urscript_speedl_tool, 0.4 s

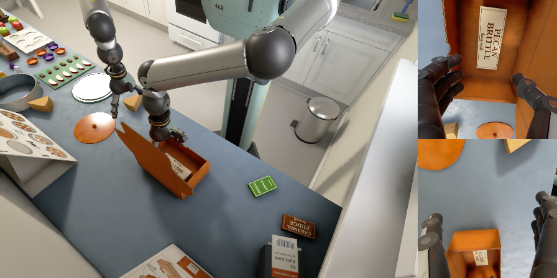R -299 660 638, 0 100 1, 62 -1 78, 126, tips 0 -76 145, 23 73 147, 0 74 146, -23 74 146. L -132 679 446, 0 100 1, -60 1 -80, 70, tips 0 45 145, 23 -43 146, 0 -43 146, -23 -43 146. Base. Camera 1672, 2 81 58, 100 -3 0

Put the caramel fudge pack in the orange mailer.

speedl(in_tool([-0.003, 0.000, -0.001, 0.00, 0.00, 0.00]), a=5) # right
rq_move(0) # right
set_thumb([0.000, 0.000, 0.000]) # right
set_index([0.000, 0.000, 0.000]) # right
set_middle([0.000, 0.000, 0.000]) # right
set_ring([0.000, 0.000, 0.000]) # right
speedl(in_tool([0.280, -0.039, 0.017, 0.00, 0.00, -1.90]), a=5) # left
rq_move(65) # left
set_thumb([0.000, 0.031, 0.000]) # left
set_index([0.000, -0.032, 0.000]) # left
set_middle([0.000, -0.033, 0.000]) # left
set_ring([0.000, -0.031, 0.000]) # left
set_base([0.000, 0.000, 0.000])
